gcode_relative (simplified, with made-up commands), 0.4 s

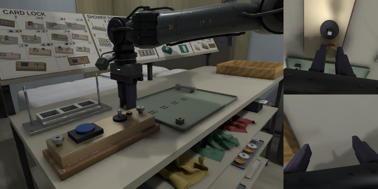R 428 -345 221, 0 0 -100, 0 100 0, 94. L 375 451 83, 0 0 -100, 100 -1 0, 25. Base. Camera -42 778 271, 70 -65 -29, -69 -73 -3

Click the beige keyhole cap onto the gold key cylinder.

T2 G91 G1 X0.8 Y0.4 Z-6.6 A0.0 B0.0 C0.0 S16.0
